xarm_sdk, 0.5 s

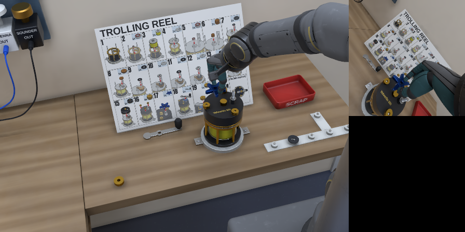R 488 110 1018, 0 0 -100, 98 17 0, 10, tips 13 23 105, 13 54 106, 5 37 55. Base. Camera -220 350 1658, 70 -13 -70, -23 -97 -6
arm.set_servo_cartesian([487.8, 109.5, 1018.2, 180.0, 0.0, 100.0])
arm.set_gripper_position(108)
arm.move_thumb(12.6, 22.6, 104.6)
arm.move_index(12.8, 53.6, 105.6)
arm.move_middle(5.4, 37.5, 54.6)
base.move(0.0, 0.0, 0.0)

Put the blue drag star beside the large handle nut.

arm.set_servo_cartesian([479.1, 240.5, 994.3, 179.9, -0.1, 100.0])
arm.set_gripper_position(0)
arm.move_thumb(13.5, 34.6, 101.1)
arm.move_index(14.8, 41.6, 101.8)
arm.move_middle(5.4, 37.5, 53.6)
base.move(0.1, -0.1, 0.0)
